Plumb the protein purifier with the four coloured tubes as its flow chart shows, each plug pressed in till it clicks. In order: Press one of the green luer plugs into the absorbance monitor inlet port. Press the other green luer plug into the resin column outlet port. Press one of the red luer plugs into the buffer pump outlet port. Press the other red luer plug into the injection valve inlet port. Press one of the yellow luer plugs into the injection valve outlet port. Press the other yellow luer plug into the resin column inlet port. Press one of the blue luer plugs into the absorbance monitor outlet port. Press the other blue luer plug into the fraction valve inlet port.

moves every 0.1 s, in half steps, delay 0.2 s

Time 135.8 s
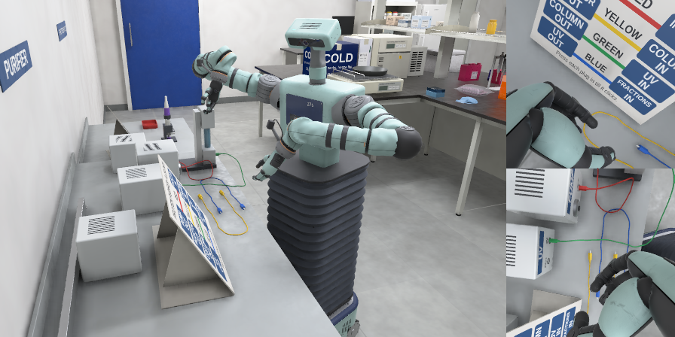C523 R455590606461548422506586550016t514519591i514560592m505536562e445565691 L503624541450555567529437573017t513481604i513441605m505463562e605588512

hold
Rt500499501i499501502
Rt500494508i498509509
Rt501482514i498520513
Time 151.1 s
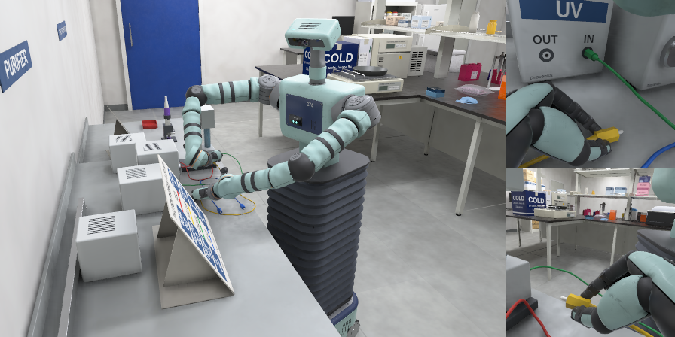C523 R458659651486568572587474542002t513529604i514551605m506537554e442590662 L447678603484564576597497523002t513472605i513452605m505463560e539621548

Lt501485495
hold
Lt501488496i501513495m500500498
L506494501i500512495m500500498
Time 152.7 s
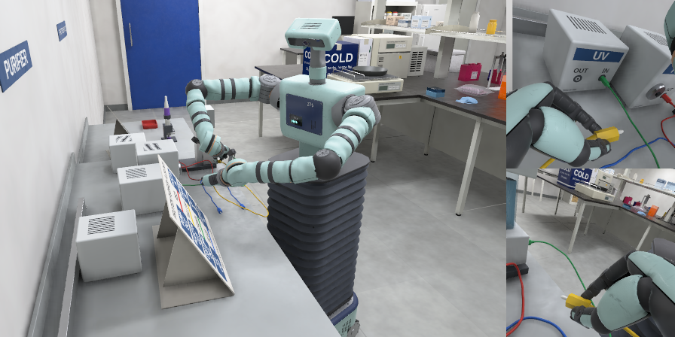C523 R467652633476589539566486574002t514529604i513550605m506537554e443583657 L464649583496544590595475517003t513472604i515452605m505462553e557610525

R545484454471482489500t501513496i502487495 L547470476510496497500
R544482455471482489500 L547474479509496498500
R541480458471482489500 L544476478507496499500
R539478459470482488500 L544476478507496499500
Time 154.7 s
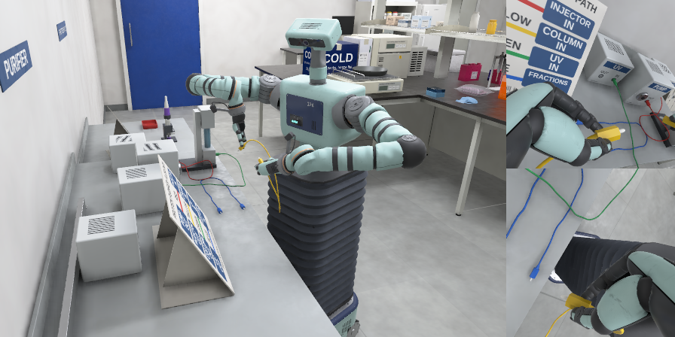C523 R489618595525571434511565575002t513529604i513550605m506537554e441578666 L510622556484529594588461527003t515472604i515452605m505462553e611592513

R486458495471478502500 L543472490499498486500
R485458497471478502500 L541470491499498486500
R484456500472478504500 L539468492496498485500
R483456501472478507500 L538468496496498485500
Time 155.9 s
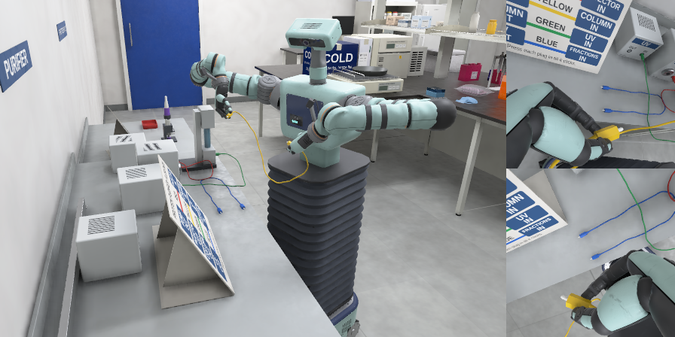C523 R478588593553534422472593522002t513529604i513550605m506537554e443573689 L533603551489543589568438539003t515472604i513452605m505462553e629569522

R492482503492494503500 L508488501496498495500t500493498
L504494502499500498500m500501501
hold
hold
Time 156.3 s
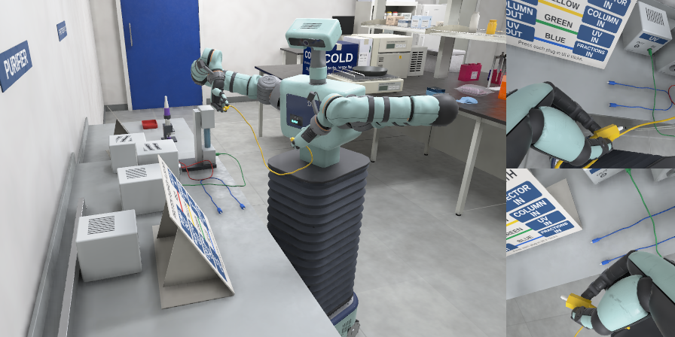C523 R476584594556531423468594514002t513529604i513550605m506537554e443573691 L535601551489546588565436541003t515472605i513451605m505462553e630567523

hold
hold
B499497497
B497489491
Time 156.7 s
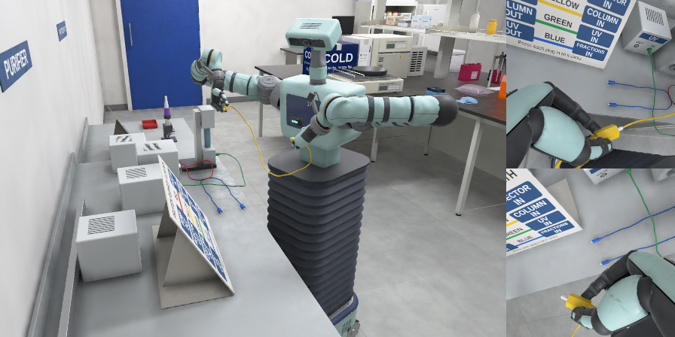C523 R476585593556531423468594514002t513529604i513550605m506537554e443573691 L535601551490546588565436541003t515472605i513451605m505463554e629567523

B495479483
B492469475
R493498516497500500500 Lt499493498i501508498 B489460468
B487452462
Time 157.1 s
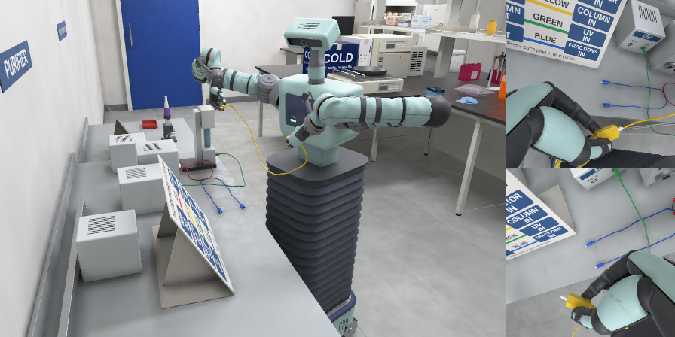C523 R470585605552531420468593516002t513529604i513550605m506537554e442573706 L527601559494545589567436537003t515472605i513451605m505463554e619567527

B485446457
B484442453
B483439450
B482437448
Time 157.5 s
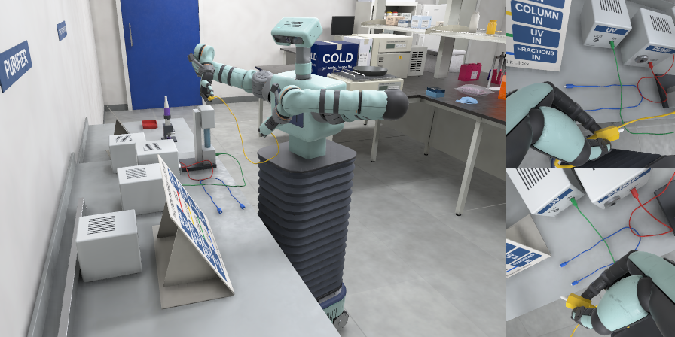C523 R458585636542530415470594519002t513529604i513550605m506537554e442573733 L509601584504546589571436530003t514472605i513451606m505463554e602567539

B482437449
B482438450
B483442453
B485447457
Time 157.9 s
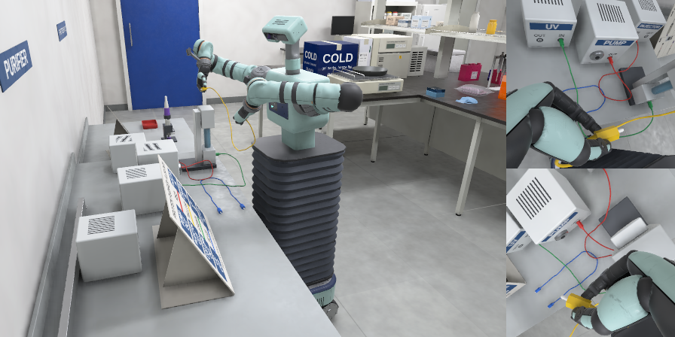C523 R446585684527530409474594523002t513529604i513550605m506537554e448573788 L487601625520546587575436517003t514472605i513451606m505463554e568567567

B487453462
B489461468
B492470476
B495480484
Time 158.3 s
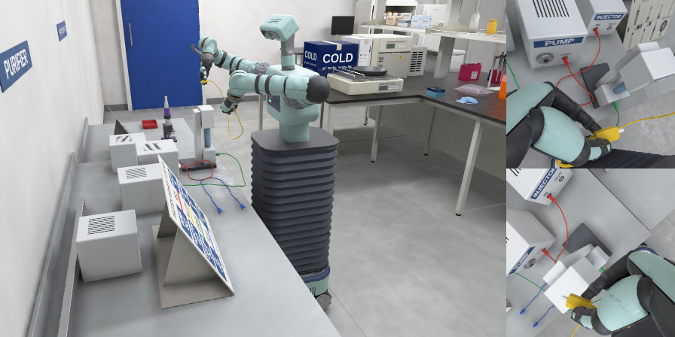C523 R443585719516530406477594526002t513529604i513550605m506537554e458573820 L477601655530546584576436508003t514472605i513451606m505463554e550567586

B498490492
hold
hold
hold
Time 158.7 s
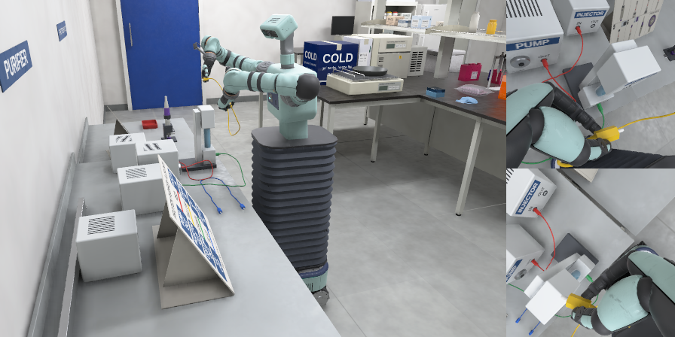C523 R443585727513530406478594527002t513529604i513550605m506537554e460573828 L475601662532546583576436506003t514472605i513451606m505463554e546567592

hold
hold
Lt499494498
hold
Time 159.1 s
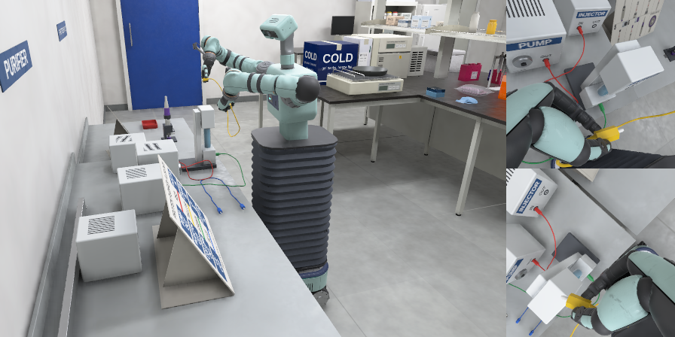C523 R443585726513530406478594527002t513529604i513550605m506537554e461573828 L475601661532546583576436506003t514472605i513451606m505463554e546567592

hold
hold
hold
hold
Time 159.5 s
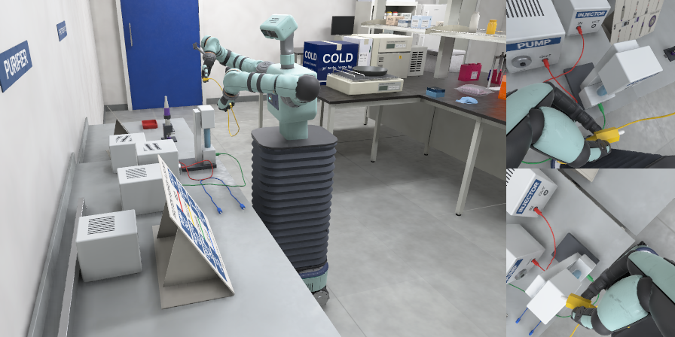C523 R443585726513530406478594527002t513529604i513550605m506537554e461573828 L475601661532546583576436506003t512473604i513452606m505463554e546567592

hold
R496510498497492507500 L502508516494494493500
R488524492495484515500 L500522530489490484500
R483530488496478520500 L498526534487486479500
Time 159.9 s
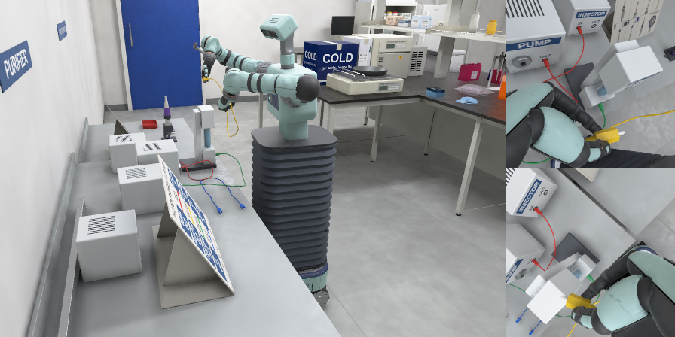C523 R443586726515530406475593526002t513529604i513550605m506537554e460574828 L476602663532546583575434508003t512473604i513452606m505463554e545568592

R482532487494474524500 L496524533485484476500
R484528486493474525500 L496522533482482477500
R489524486495474526500t501507499i501492498 L499522532483480479500t502492498i502508497
R491518485495476526500t501505499i501493498 L501520531484478482500t502490497i502510496
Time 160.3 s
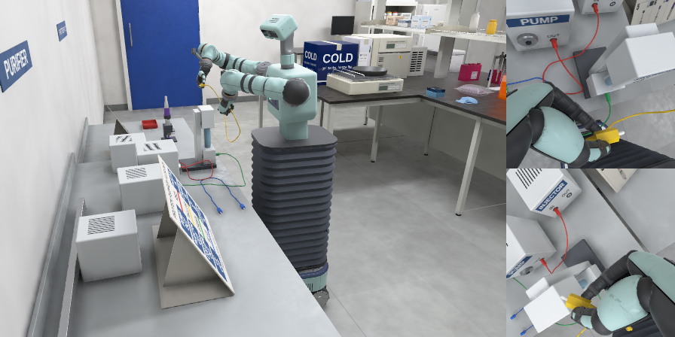C523 R439593723527529408456588515002t513529604i513550605m506537554e459579828 L474608670531550581560424524003t512473604i513452606m505463554e533571592

R494512484494478528500 L501520531483478484500t502489497i502511496m500499499
R497506483496478529500i501494498 L500520529483476488500t502490498i501509497
R497500481498478530500t501506498 L500518529485472489500t502489497i501511496
R498496479497480531500 L500518529485470489500t501490497i501509496
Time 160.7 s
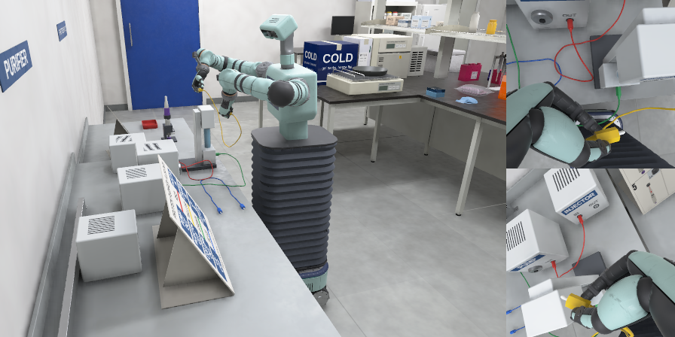C523 R437596719537533413436577502003t513528604i513550605m506537554e457583826 L474614676523557579545422543003t513473604i514452605m505462553e522572594

R499494478495482531500 L501516527485468493500t501492498i501508497
R501494478496482529500 L501516527487466494500t501491497i501510496
R502492481496484529500 L502514525489466495500t501492498i501508497
R503490479495486526500 L500512524488464497500
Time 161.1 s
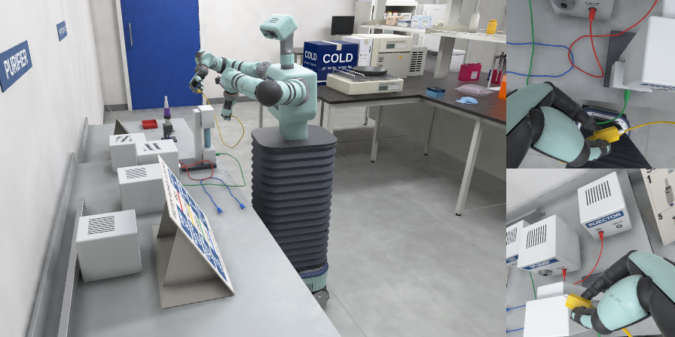C523 R437596715542540419421560490002t513529604i513550605m506537554e455584823 L473618682508564577527425560003t513473605i513452605m506462553e511573598

R503492477496486524500 L500512524489464500500t501493498i501507498m500501501
R504492480497488523500 L500512524490464502500
R505492478498488523500 L499510522491464505500
R507494479499490522500 L500510520493464506500
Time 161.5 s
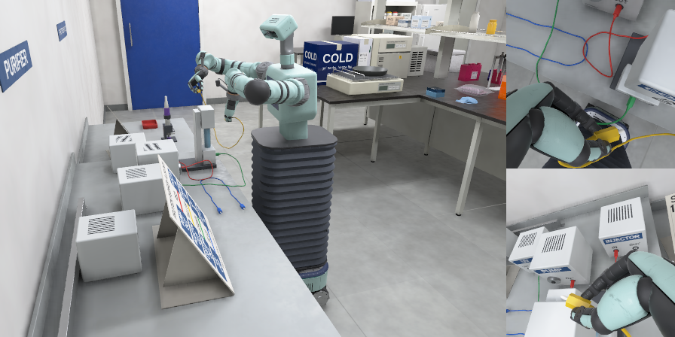C523 R437595710542546422412544479002t513529604i513550605m506537554e453584820 L472622688488570571508430571003t513473605i513452605m506463554e501573604

R509496480499490522500 L500508520492464508500
R512498479499490522500 L500506520491464509500
R512498479502490521500 L500506520493466510500
R512500479503492519500 L500506520493466515500
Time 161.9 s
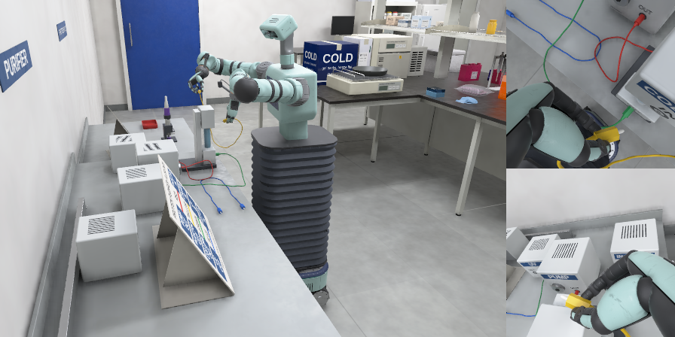C523 R438595705540553425408528471002t513529604i513550605m506537554e451584817 L470624692466572560492434575003t513473605i513452605m506463554e491572613

R512502477504492520500 L499504517493466516500
R513504480504492520500 L500504515491468516500
R515504481504494520500 L498502514490470517500
R515506481505494518500 L498500514492470518500
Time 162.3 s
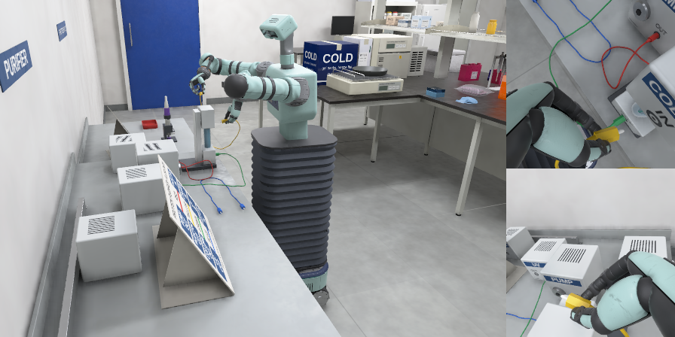C523 R440596701536561429407516466002t513529604i513550605m506537554e449583812 L469626695444570544480437575003t513473605i513452606m506463554e482571625

R515508481505494518500 L499500513492470518500
R515508481506494516500 L500500511490472517500
R514510484506494516500 L498498510493476516500
R512520488505496513500 L498496505494482513500
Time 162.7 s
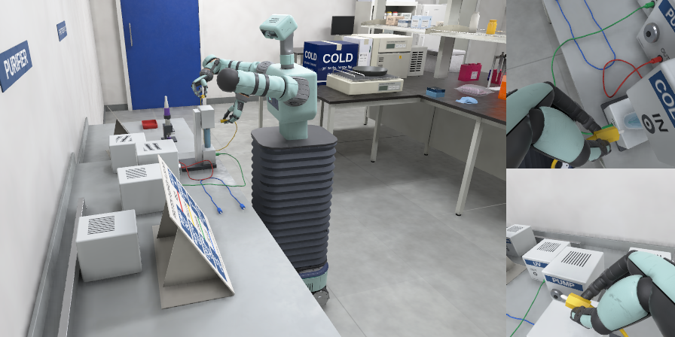C523 R443599696531568434408505462002t513529604i513550605m506537554e447581808 L467627697427563525472438574003t513473605i513451606m506463554e475568639

R509528491503498508500 L498496504496488509500e495482531
R505518494
hold
L503496499500500500500
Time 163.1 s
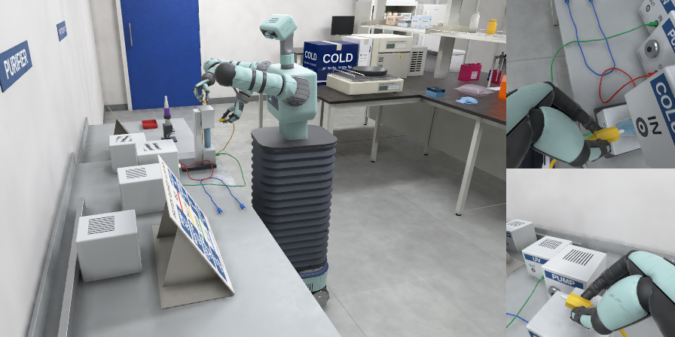C523 R444604695528572436408500460002t514529604i513550605m506537554e446583805 L466626698420558516469438573003t513473605i513451606m506463554e474564646

hold
hold
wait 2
R503510499 L492498494499502502500
R503522499 L482498492498506504500
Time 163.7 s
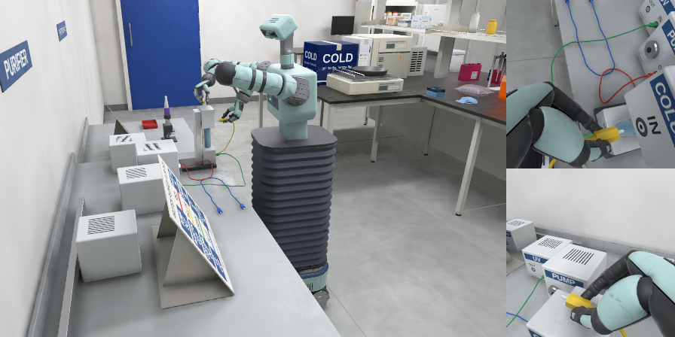C523 R444604694528572436408500460002t514529604i513550605m506537554e446583805 L466626698420558516469438573003t513473605i513451606m506463554e474564646

R503524499 L482498492
R503520499 L488498492
R504512500t498507498i501493498 L491498496500502500500
R504512500503500499500t499509497 L493498497
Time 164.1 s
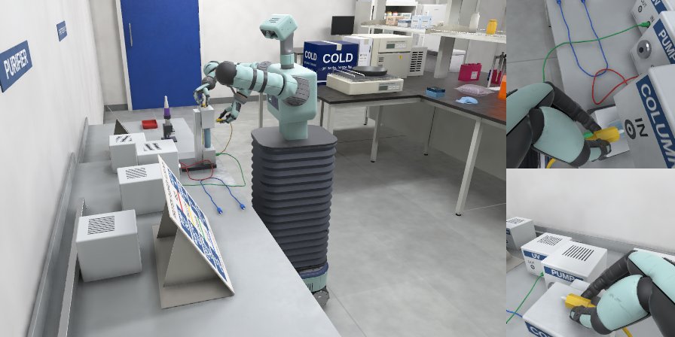C523 R444608694527571435408499460002t515529604i514550604m506537554e446586806 L462626696420557517472439574003t513473605i513451606m506463554e475564643

Rt499510497i501491497m500500499 L495498496
Rt499511497i501490497 L497498497
Rt499512496i501488496 L498498499
Rt499514495i502487495
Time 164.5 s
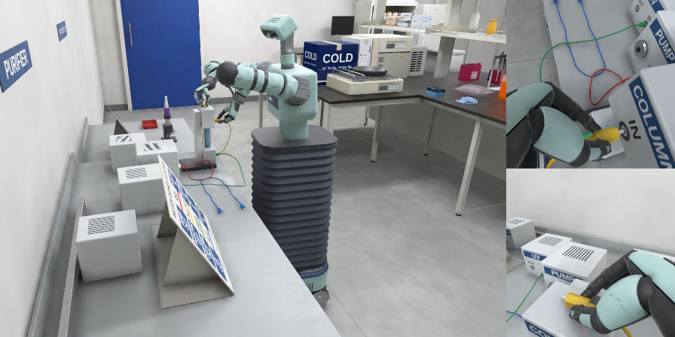C523 R444608695527571436408499460002t516529604i514550605m506537553e446586806 L461626696420558518472439574003t513473605i513452605m506463554e475564642

hold
Ri501487495
hold
hold
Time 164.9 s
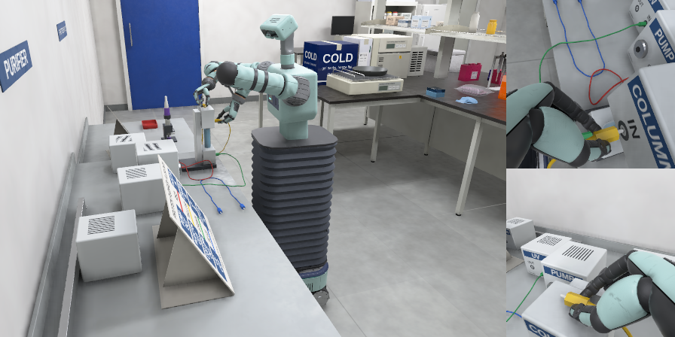C523 R444608695527571436408499460001t516530604i515550605m506537553e446586806 L461626696420558518472439574003t513473605i513451606m506463554e475564642

L499498497
hold
hold
Lt503492498i502509497
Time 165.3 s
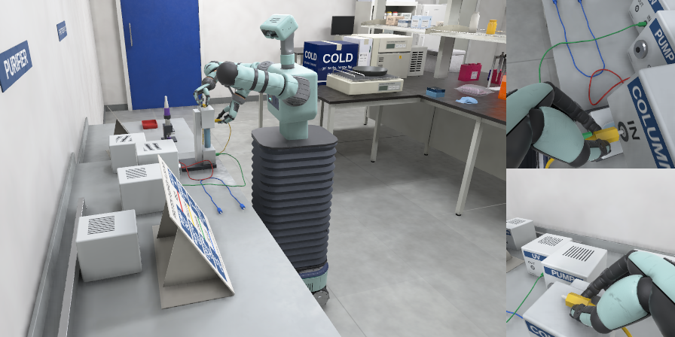C523 R444608694527571436408499460001t515530604i514550604m506537553e446586806 L461626696420557518473439574003t512473604i513451606m506463554e475564642

Lt502493498i501508497
Li501509497
Lt502491498i501509497
Lt502492498i501507497
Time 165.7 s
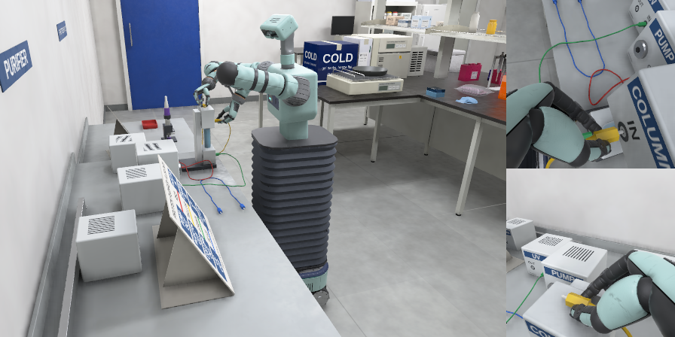C523 R444608694527571436408499460001t515530604i514550604m506537553e446586806 L461626696420557518473439574003t513473605i513452605m506463554e475564642

Lt502491498i501509497
L498498499t503484495i503515494m500500501
L495498498t503482494i503517493
L493498497t504479492i504521491m500500499
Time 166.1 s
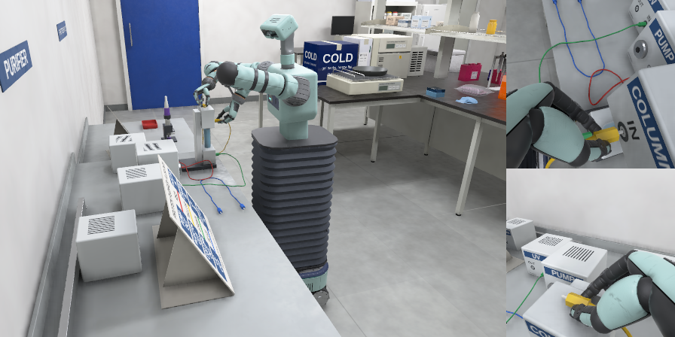C523 R444608694527571436408499460001t515530604i514550604m506537553e446586806 L460626696420557518473439574003t513473605i513452605m506463554e475564642

L492498499t504476489i504525487
L488498497t506472487i506528485
L486498496t507470485i507531482m500499499
L484498497t508467482i508533478
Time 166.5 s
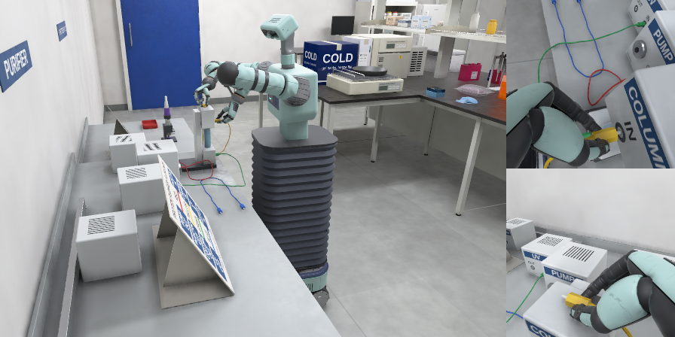C523 R444608694527571436408498460001t515530604i514551604m506537553e446586806 L459626695420558518472439574001t511471604i513452605m506463553e475564641

L481498498t508466481i508535477
Li508535476
L489498500
hold
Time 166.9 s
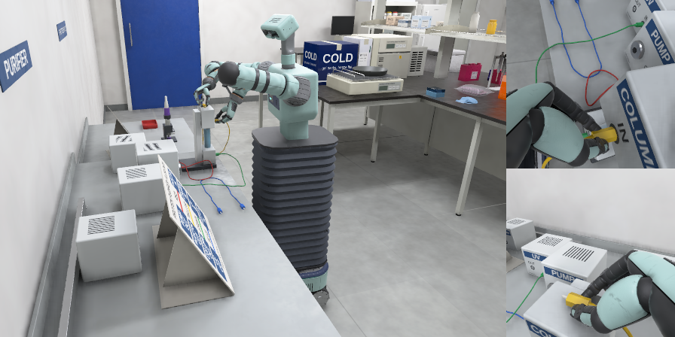C523 R444608694527572435408498460001t515531604i513551604m506537553e446586806 L458626695420558518472439574001t511470604i513452605m506462553e476564640

L490498498
hold
hold
hold
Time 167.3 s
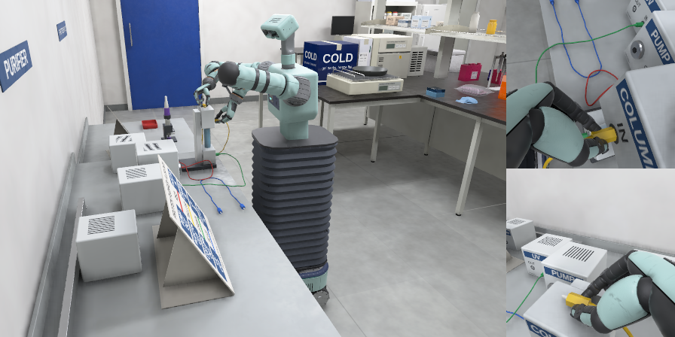C523 R444608694527571435408498460001t515531604i513551604m506537553e446586806 L458626695420558518472439574001t511470604i513452605m506462553e476564640

L498498499
L504498500
hold
L503498499
hold
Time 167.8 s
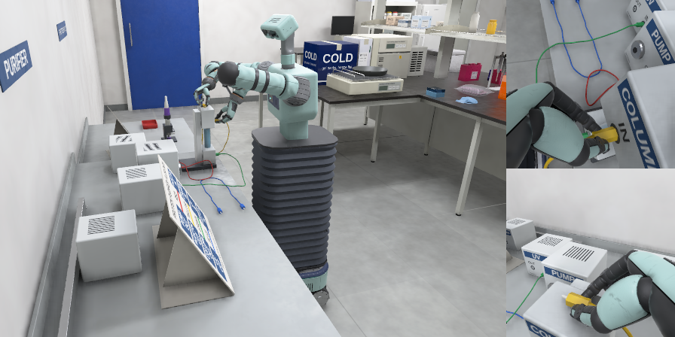C523 R444608694527571436408499460001t515530604i514550604m506537553e446586806 L458626695420558518472439574001t512471604i513452605m506462553e476564641

hold
Lt504481493i504519491
Lt499500500i500501500
Lt500501500i500499500
Lt500501500i500498500
Lt500501499i500498499
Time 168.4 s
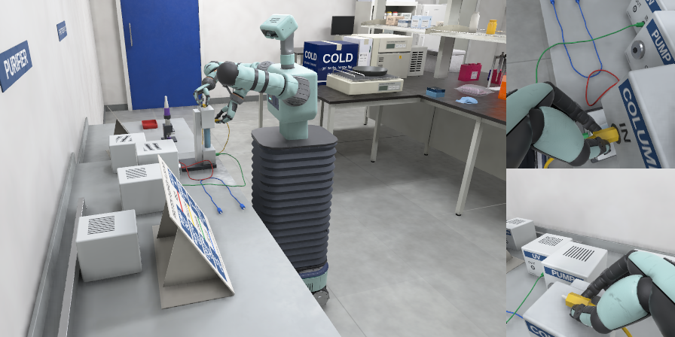C523 R444608694527571436408499460001t515530604i514550604m506537553e446586806 L459626695420558518472439574004t512473605i513451606m506462553e476564641

Lt501502499i500498499
Lt501504500i500495500m500502503
Lm500501503
R502502501 L512492499t500505500i499493500m500501506
R502488501 L531482499
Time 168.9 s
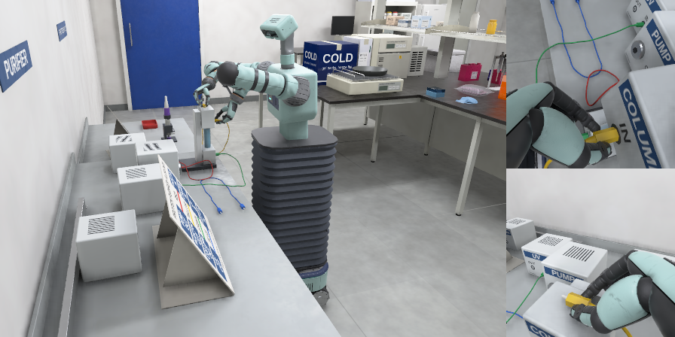C523 R444608694527571436408499460001t515530604i514550604m506537553e446586806 L459626695420558518472439574009t513476604i513447605m506463554e476564641

R495470502500504496500 L535464500504502500500t500503500
R481456503497508492500t500511497i502488497m500501500 L524442504512508499500i500498500m500500502
R465460504496514485500t499506498i501493498 L500424504518514495500m500500502
R452472505492518479500t500505499i501494499 L472416505523518493500
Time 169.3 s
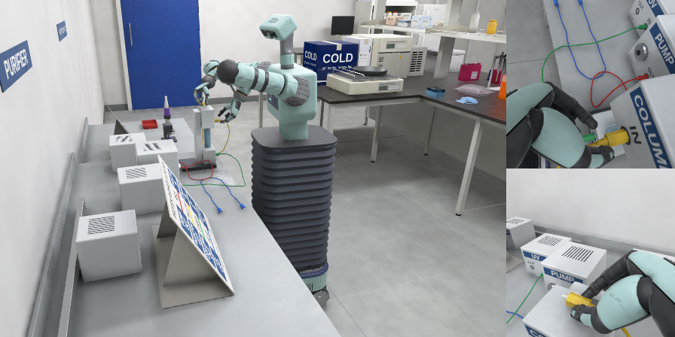C523 R442604695528571435408501462001t514530604i513551604m506537553e446583806 L464620695421557521474437573015t513480604i512442605m506463559e478559638

R446480504491522476500m500500501 L450416500527522494500m500500502
R440488506493524477500 L437420489525524498500e544518426
R441496509494524475500 L431432478522526501500m500500502
R444502508494526475500 L426446469515528505500
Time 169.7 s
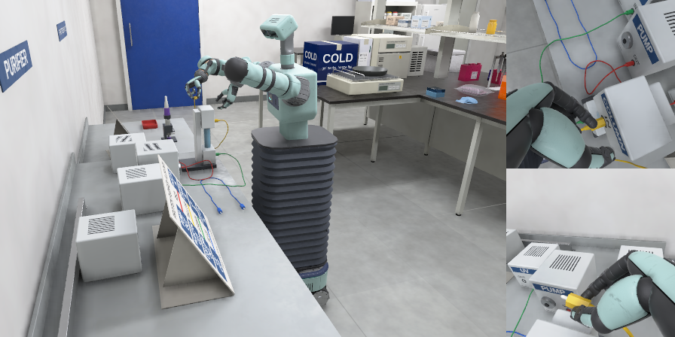C523 R431598696529562427404515475002t514529604i513551605m506538553e446583806 L457603697428555542480426564016t513481604i513441605m506464561e488559622

R448510508495526476500 L422464459509528509500
R452520509495526476500 L419482451505526513500
R454530510497528477500 L416500447499526517500
R458538510499528478500 L414518448493526521500
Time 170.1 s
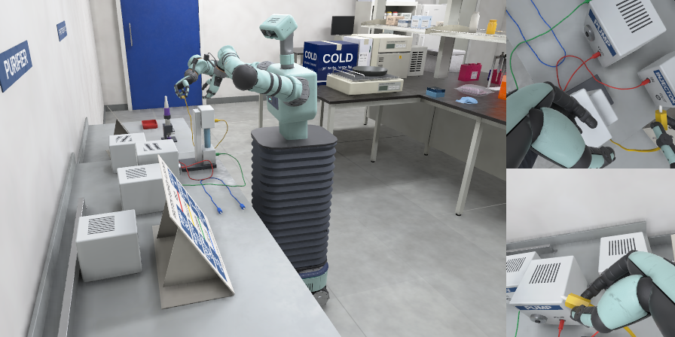C523 R418600697526554420406533492002t514529604i513551605m506538553e446586805 L440593690437548561495419559016t513481604i513441605m506464562e495564612

R463546510501526478500t501506498 L415532455489524524500
R465552509502528477500 L417542465487522525500
R470556508502528477500 L421548476483522523500
R474558508503528479500 L424552484481520522500
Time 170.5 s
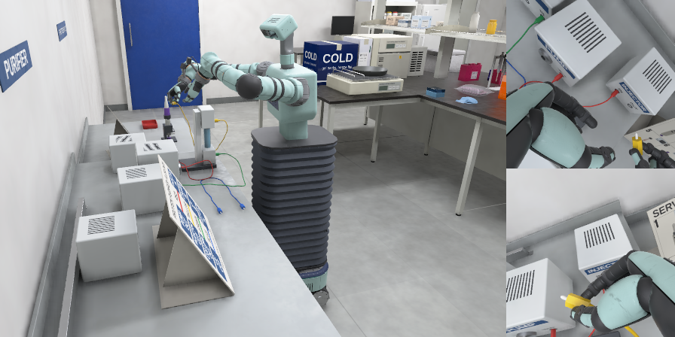C523 R408610699518549415414550511002t514529604i513551605m506538554e445590803 L421597680444543571519424562016t513481604i513441605m506464562e496572608

R476562509503528479500 L428554490479520522500
R479564508501528478500t501507498i501492497 L432552496478520521500
R481564509500530480500t501505498i501494498 L435550497476518520500
R483566510499532482500 L435544497475518517500
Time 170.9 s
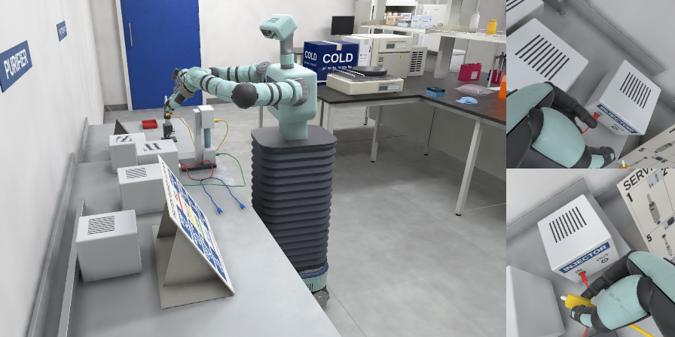C523 R402624701508548413428563528002t514529604i513551605m506538554e445596800 L404609676449545573541438567016t513481604i513441605m506464562e490580612

R482568507497532483500 L437540498473518516500
R482570507495532487500t501508498i501493498 L442538498473518516500
R480570506494532489500t501509497i501491497 L446536498473518516500
R480570506493532490500t501510497i502490497m500500499 L452536500471518516500
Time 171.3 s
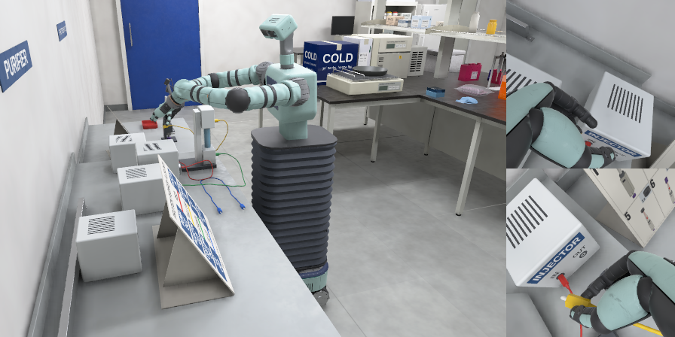C523 R396639702493546411446573542003t515529604i513551605m506538554e446604797 L389619676454553571558457569016t513481604i513441605m506464562e484585620

R479568504494532493500t501511496i502488496 L456536505471518516500
R478568501494532495500t501513496i502487495e513552471 L458536510473516516500
R479566502495530498500i502486495e516552470 L465538515473514516500
R479560502495528498500 L470536517476514515500
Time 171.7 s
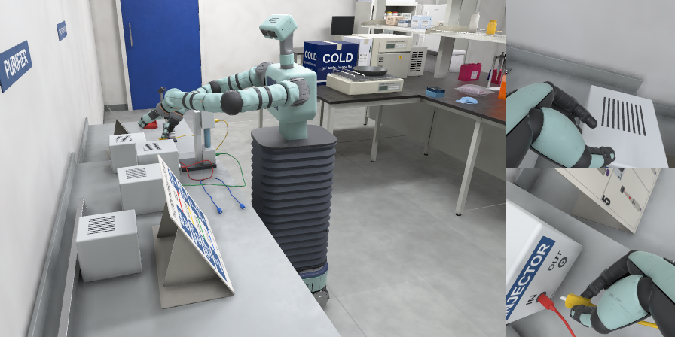C523 R390655703475543413463579549002t515530604i514550605m506538553e448615792 L378627676457562566571479567016t513481604i513441605m506464562e479589628

R482546501494522499500t501513495i502487495 L477536516481512513500
R491532500497514501500 L486542511486508511500
R497516501499510502500 L494532508490504507500
R500504500t501509497i502491497 L501514503
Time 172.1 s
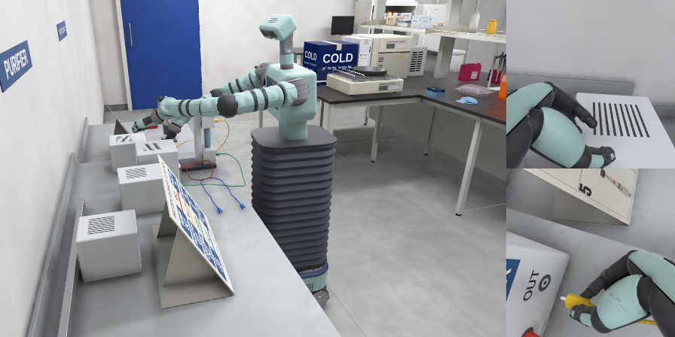C523 R385668704461540417474582551001t515530604i513550605m506538553e451622787 L372636679457568560579497561016t513481604i513441605m506464562e475595635

Rt500505499i501495498 L504502502
R502496501500500500500m500500501
hold
hold
